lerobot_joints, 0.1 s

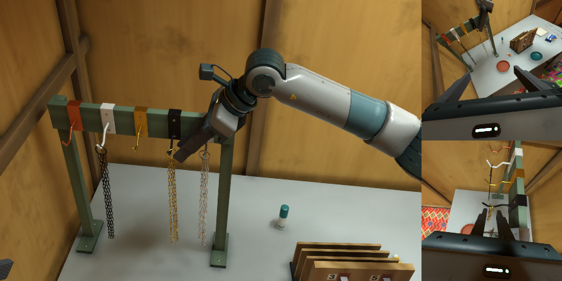R joints 81 31 -63 83 -102 74 1, 797 -113 1213, 41 43 -81, 72 -69 0, 28. L joints 67 64 -30 125 -78 80 -5, 533 242 1336, 40 -62 -68, -88 -45 -11, 128. Torso joints 844. Camera 207 244 1808, 62 -45 -64, -57 -82 3
{"right_j1.pos": 81.0, "right_j2.pos": 31.3, "right_j3.pos": -63.5, "right_j4.pos": 82.8, "right_j5.pos": -102.0, "right_j6.pos": 74.2, "right_j7.pos": 1.3, "right_grip.pos": 22, "left_j1.pos": 66.6, "left_j2.pos": 63.7, "left_j3.pos": -30.1, "left_j4.pos": 125.4, "left_j5.pos": -78.1, "left_j6.pos": 79.8, "left_j7.pos": -5.2, "left_grip.pos": 100, "t1.pos": 843.7}

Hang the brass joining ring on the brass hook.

{"right_j1.pos": 80.2, "right_j2.pos": 30.3, "right_j3.pos": -63.9, "right_j4.pos": 81.5, "right_j5.pos": -102.7, "right_j6.pos": 73.1, "right_j7.pos": 0.9, "right_grip.pos": 22, "left_j1.pos": 66.6, "left_j2.pos": 63.7, "left_j3.pos": -30.1, "left_j4.pos": 125.4, "left_j5.pos": -78.1, "left_j6.pos": 79.7, "left_j7.pos": -5.2, "left_grip.pos": 100, "t1.pos": 843.7}
